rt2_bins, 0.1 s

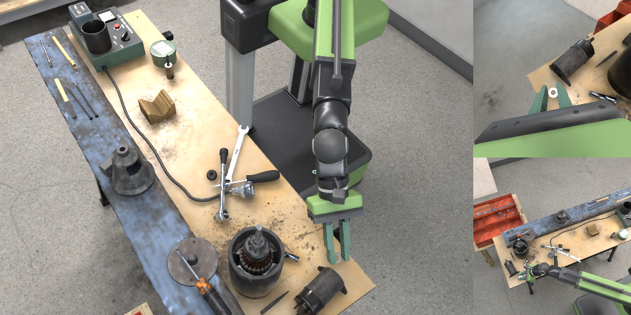R 659 -465 35, 60 -24 -76, -37 -93 0, 22. Camera 842 -859 916, -49 32 -81, 54 84 0

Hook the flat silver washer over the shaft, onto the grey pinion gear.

0 128 128 137 128 127 128 254
